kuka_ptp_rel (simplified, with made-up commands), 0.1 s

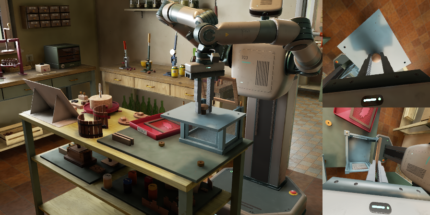R joints 124 14 -108 90 -35 94 -24, 475 -20 308, -41 -4 -91, -91 -2 41, 7. L joints 115 11 -113 57 119 -89 103, 742 93 255, 0 0 -100, 89 -46 0, 32. Torso joints 539. Base. Camera 1662 681 611, -72 -62 -31, -65 76 -1

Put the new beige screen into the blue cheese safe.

R: PTP_REL {A1 -0.09, A2 -0.20, A3 0.03, A4 -0.19, A5 -0.02, A6 -0.01, A7 0.02}
R: GRIP(0.0)
L: GRIP(15.0)
